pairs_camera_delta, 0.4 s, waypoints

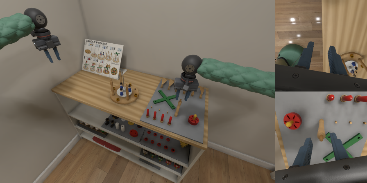R 247 37 694, 0 76 64, -99 -10 13, 38. L -487 -191 726, 0 76 65, 63 -50 59, 31. Base. Head 11 40. Camera 646, 0 -76 -65

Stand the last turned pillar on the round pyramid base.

R: position x=+0 y=+29 z=+25 rotation rx=+0.4 ry=-0.2 rz=+0.3 | L: position x=+0 y=+0 z=+0 | base forward=+0 left=+0 turn_left=+0.0
